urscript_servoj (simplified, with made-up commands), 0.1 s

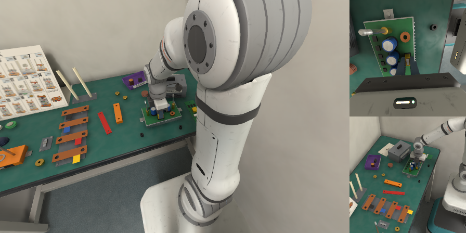R joints -6 4 128 0 47 -84, 428 41 50, 1 0 -100, -100 0 -1, 12. Torso joints 347. Camera -3 124 554, 60 -22 -77, -34 -94 0
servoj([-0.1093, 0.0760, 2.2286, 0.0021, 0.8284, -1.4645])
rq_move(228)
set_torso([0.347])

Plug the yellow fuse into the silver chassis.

servoj([-0.1094, 0.0725, 2.2253, 0.0020, 0.8353, -1.4645])
rq_move(205)
